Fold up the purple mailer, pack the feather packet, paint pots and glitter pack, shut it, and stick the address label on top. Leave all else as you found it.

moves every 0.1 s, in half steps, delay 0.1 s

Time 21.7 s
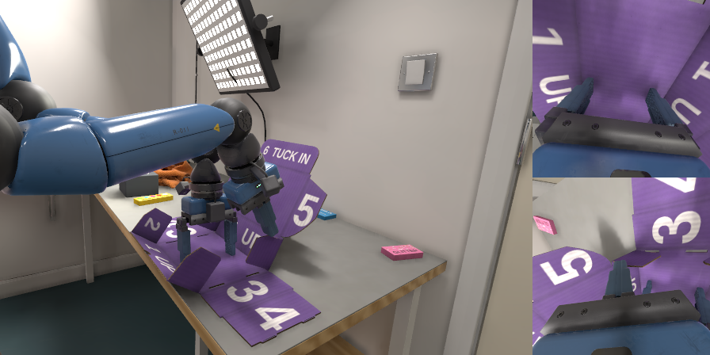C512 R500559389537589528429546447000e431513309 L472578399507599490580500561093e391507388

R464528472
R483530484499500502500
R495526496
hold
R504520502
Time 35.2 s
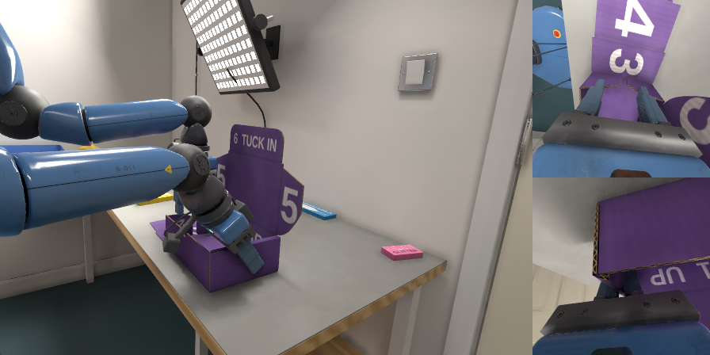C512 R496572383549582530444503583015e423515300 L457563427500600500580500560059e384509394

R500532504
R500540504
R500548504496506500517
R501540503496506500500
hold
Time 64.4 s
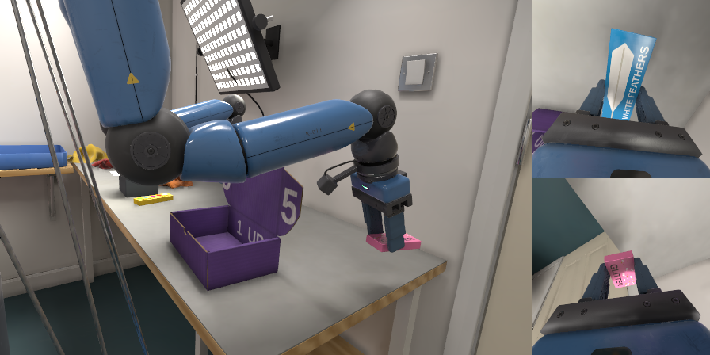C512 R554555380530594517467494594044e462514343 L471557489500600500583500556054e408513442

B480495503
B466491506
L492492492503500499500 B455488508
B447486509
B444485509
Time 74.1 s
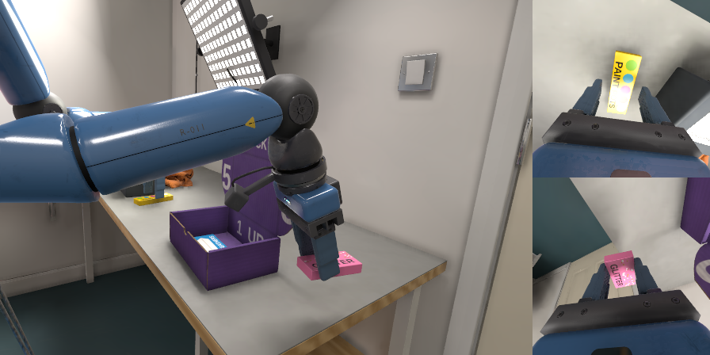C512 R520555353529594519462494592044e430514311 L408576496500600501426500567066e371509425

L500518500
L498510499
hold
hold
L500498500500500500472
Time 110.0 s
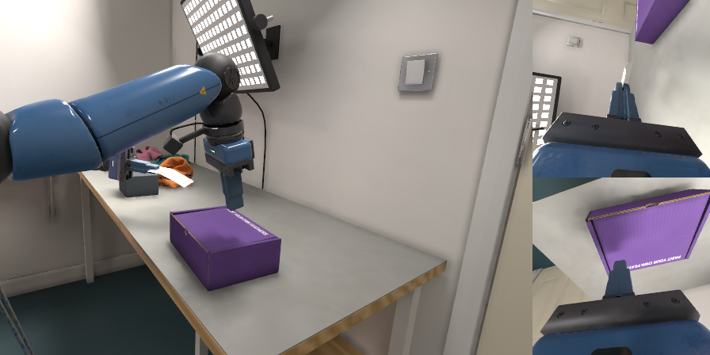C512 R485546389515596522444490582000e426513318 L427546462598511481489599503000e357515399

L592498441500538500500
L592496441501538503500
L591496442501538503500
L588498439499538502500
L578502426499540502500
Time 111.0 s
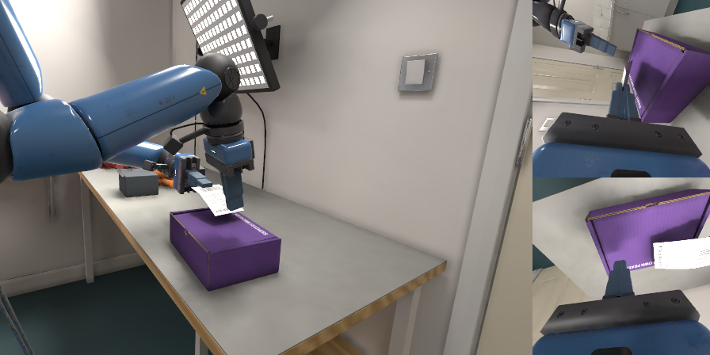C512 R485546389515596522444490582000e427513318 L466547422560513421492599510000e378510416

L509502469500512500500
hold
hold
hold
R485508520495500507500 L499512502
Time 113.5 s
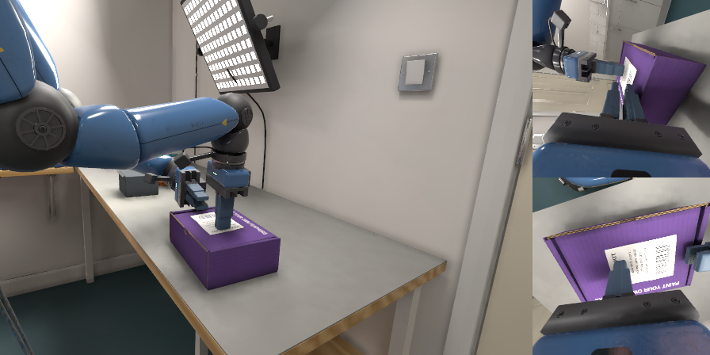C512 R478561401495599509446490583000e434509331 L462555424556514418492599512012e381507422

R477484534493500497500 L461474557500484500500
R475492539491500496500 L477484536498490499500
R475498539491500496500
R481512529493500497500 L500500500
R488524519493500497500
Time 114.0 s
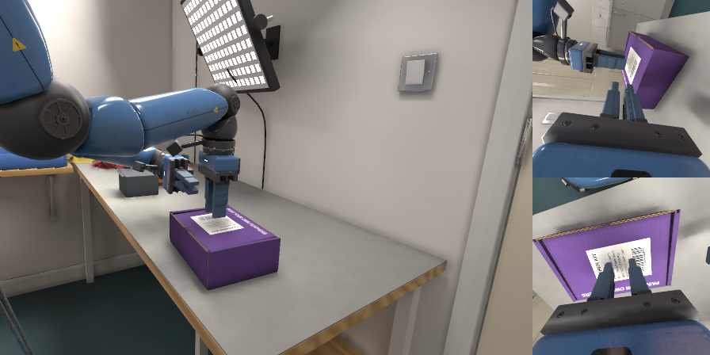C512 R471557410499600502445497584028e434506340 L455550436565514425491599510012e374510420

R494524508
R497514503
R498512499
R500512500
R501514498
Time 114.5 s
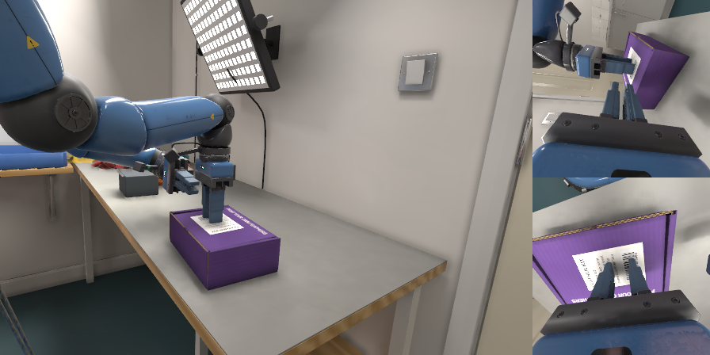C512 R470561412500600500445500584027e434505341 L455550436565514425491599510012e374510420

hold
hold
hold
hold
L504502502
L506502502
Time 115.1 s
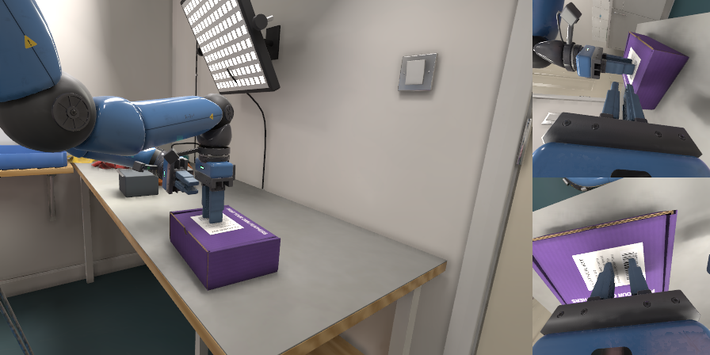C512 R470562412501600500445500584027e434505341 L455550435565514425491599510012e374510420

hold
hold
hold
R502474490505500498500 L494492515500488500540
R505438478511500494540 L484482528500476500540
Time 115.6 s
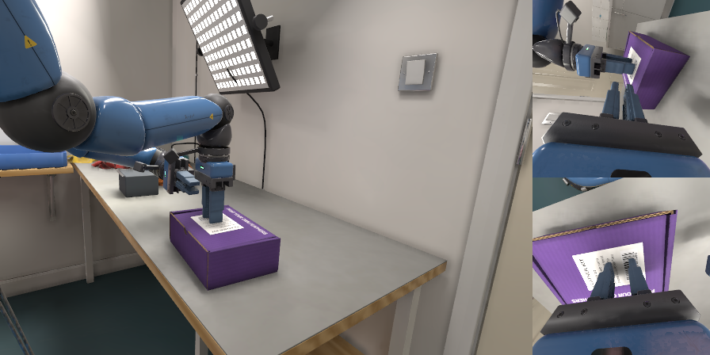C512 R470561412501600501445500584028e434505341 L455550436566514426491599510012e374509420

R517430459514498493540 L479476530500472500540
R531448437516498494540 L477474529500470500540
R540466424516498492540 L479474530500470500540
R544478419515498491540 L481476531500472500540
R546484420514500493535 L485482526500478500540
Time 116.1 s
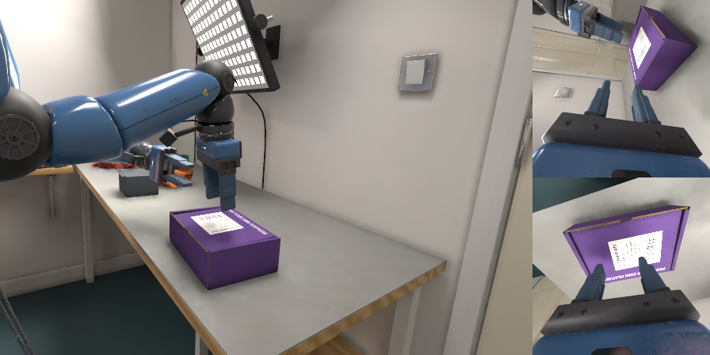C512 R478547397508599515444492582066e430511327 L449544445583514447488599508046e364514410

R547484422514500493500 L488488519501484498540
R547484422514498493500 L494494510501492498540
R542484424512498492500 L499498502500498500529
R535486437510500491500
R525490454509500495500
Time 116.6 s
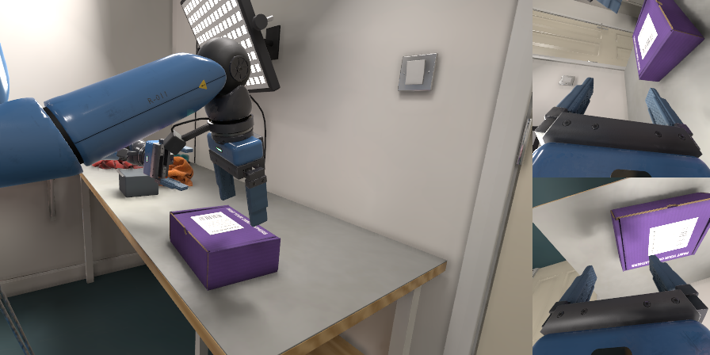C512 R491542374515594529442485580094e423515311 L447541448588514455487599507094e361514405

R514496478
hold
hold
hold
L498500499
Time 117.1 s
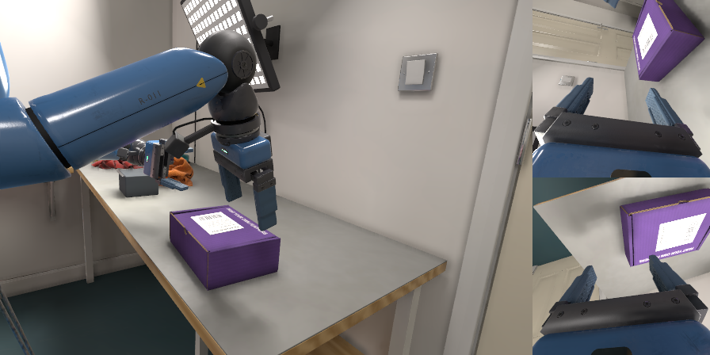C512 R493542371516594531442484580094e422515310 L447541448588514455487599507094e361514405

hold
L499500497
L497500497
hold
hold
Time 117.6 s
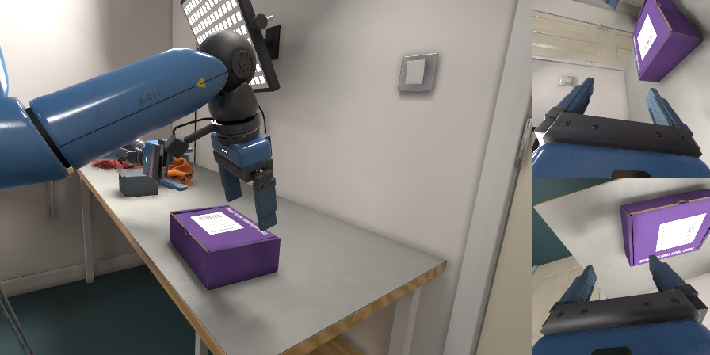C512 R493542371516594531442484580094e422515310 L447542448588514455487599507094e361515404

hold
L500500500
hold
hold
hold
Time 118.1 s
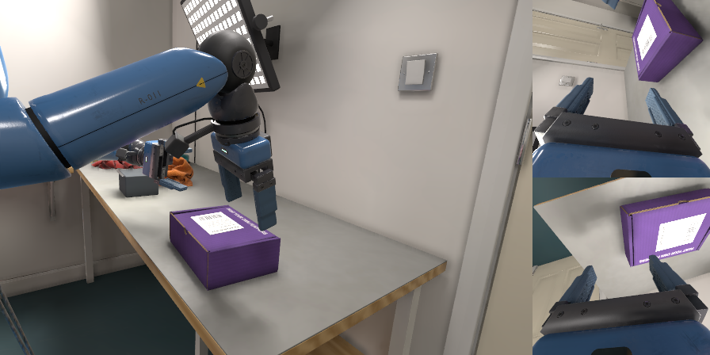C512 R493542371516594531442484580094e422515310 L447542448588514455487599507094e361515404

hold
hold
hold
hold
hold
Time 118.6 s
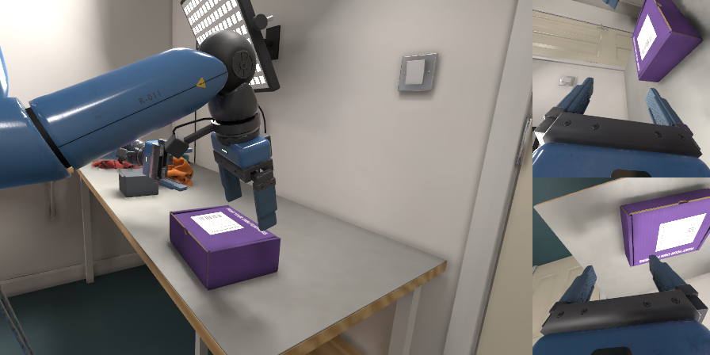C512 R493542371516594531442484580094e422515310 L447542448588514455487599507094e361515404

done
